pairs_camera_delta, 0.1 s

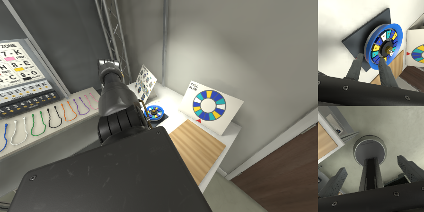R 268 337 206, 0 75 66, 39 61 -69, 110. L -167 16 896, 64 55 54, 77 -51 -39, 34. Base. Head 67 41. Camera 721, 0 -75 -66

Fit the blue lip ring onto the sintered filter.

R: position x=+1 y=+1 z=-1 rotation rx=+0.1 ry=+0.0 rz=+0.0 | L: position x=-11 y=-36 z=-35 rotation rx=-0.8 ry=-5.4 rz=+6.7 grip=+26 | base forward=+0 left=+0 turn_left=+0.0
